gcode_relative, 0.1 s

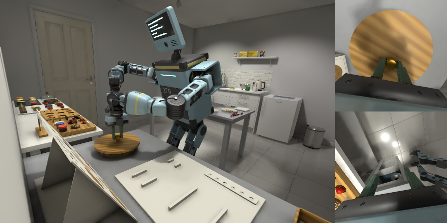R 412 -282 937, -1 0 -100, -100 -1 1, 70. L 545 89 877, 0 0 -100, -100 -1 0, 31. Base. Camera 842 880 1237, -61 -75 -25, -78 62 5

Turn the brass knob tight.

T2 G91 G1 X0.4 Y-0.1 Z-0.2 A0.0 B0.0 C-8.2 S25.8
